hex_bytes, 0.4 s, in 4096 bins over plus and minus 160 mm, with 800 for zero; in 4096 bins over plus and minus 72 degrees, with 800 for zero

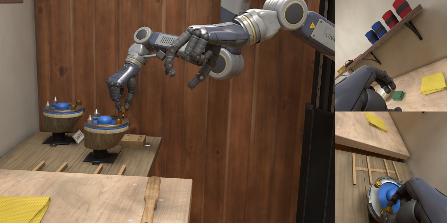R -136 338 1480, 0 100 1, -71 1 -71, 4, tips 15 33 124, 16 60 125, 6 45 63, -10 42 56, -22 42 51. L 31 141 898, -48 87 -13, 82 50 29, 36, tips 15 -21 125, 24 -72 125, 6 -72 125, -10 -40 66, -21 -39 59. Base. Camera 501, 0 23 97, 100 -2 0

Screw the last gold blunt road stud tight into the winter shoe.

7FC7FF840800800800FFF800800800800800800800800800800800800800800800800800800800800800A11800800800800800800800800800800800800800800800800800800
